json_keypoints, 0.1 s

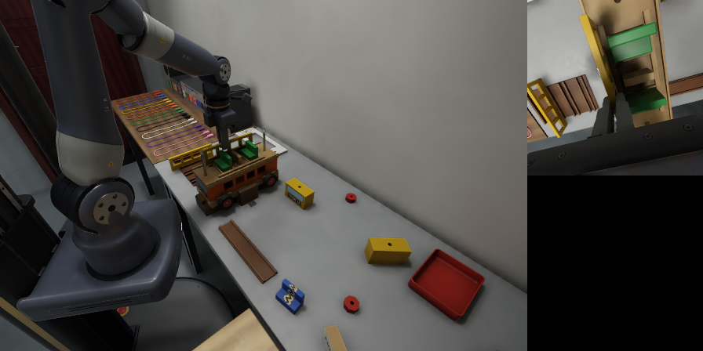R 318 277 179, 0 0 -100, 46 -89 0, 7. Base. Camera 337 -426 594, 12 78 -62, 99 -16 -2
{"arm": {"points": [318.2, 277.7, 298.7, 311.8, 289.3, 178.7, 324.2, 265.5, 178.7]}, "base": [0.0, 0.0, 0.000]}

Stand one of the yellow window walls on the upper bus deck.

{"arm": {"points": [318.8, 277.7, 297.5, 313.9, 286.3, 177.5, 323.1, 268.5, 177.5]}}
